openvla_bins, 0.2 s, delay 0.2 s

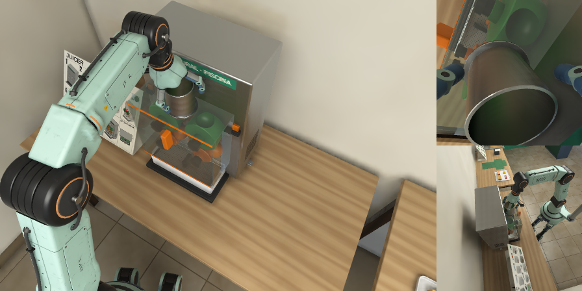R -112 -155 839, 14 30 94, 49 -85 20, 108, tips 0 -62 147, 54 31 147, -54 31 147. Base. Camera 1095, 2 -53 -84

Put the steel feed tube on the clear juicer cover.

129 126 125 128 128 128 194 128 128 128 128 128 128 128 128 128 128 128 128
